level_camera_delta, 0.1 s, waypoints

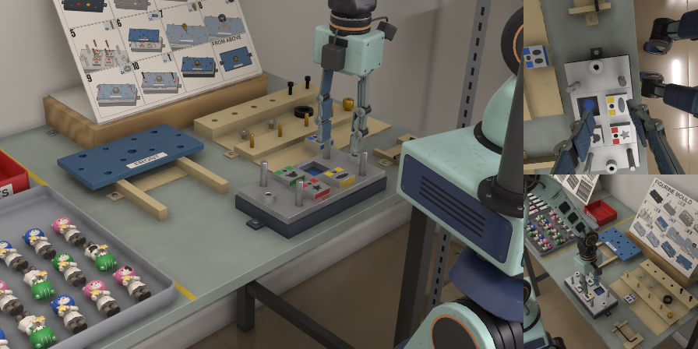R 141 518 1096, -1 100 1, 77 1 -64, 52. Base. Camera 1436, 1 48 88, 100 -2 0

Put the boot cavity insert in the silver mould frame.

R496503550500449499501 B500500500
